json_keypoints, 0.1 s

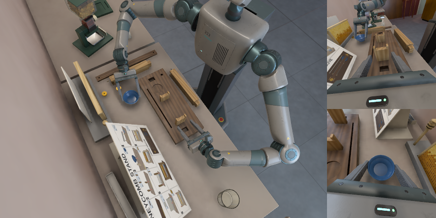R 521 -250 54, 35 61 -71, 87 -50 0, 97. L 438 125 105, -24 -89 -40, -97 26 -1, 73. Base. Camera 819 313 1178, -31 -29 -91, -70 71 1
{"right": {"points": [479.3, -323.3, 139.3, 470.2, -220.6, 54.5, 571.7, -278.6, 54.0]}, "left": {"points": [466.5, 231.5, 152.2, 393.0, 137.3, 104.4, 482.9, 112.9, 104.9]}, "base": [0.0, 0.0, 0.000]}

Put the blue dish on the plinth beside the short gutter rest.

{"right": {"points": [458.5, -316.2, 171.3, 442.2, -214.9, 86.6, 546.2, -263.9, 86.0]}, "left": {"points": [466.3, 231.8, 152.3, 392.8, 137.5, 104.4, 482.7, 113.2, 105.0]}}
